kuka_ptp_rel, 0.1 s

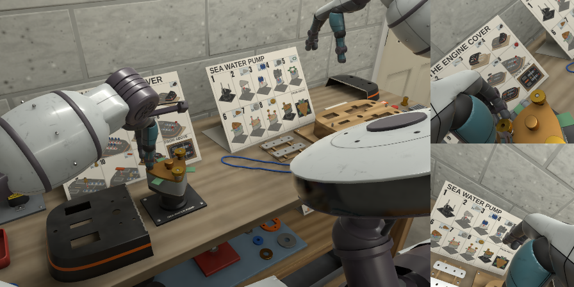R joints 142 59 -62 95 79 -99 32, 751 -379 344, 0 0 -100, 100 0 0, 119, tips 21 -12 152, 30 128 154, 6 128 154. L joints 148 59 -89 123 76 -79 60, 692 185 160, 4 -1 -100, -99 12 -4, 20, tips 21 -36 153, 34 -77 154, 9 -76 154. Torso joints 266. Camera -56 305 632, 80 -33 -51, -39 -92 -2

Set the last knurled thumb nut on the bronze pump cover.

L: PTP_REL {A1 -0.07, A2 0.14, A3 -0.01, A4 0.19, A5 -0.08, A6 0.03, A7 0.05}
L: GRIP(5.1)
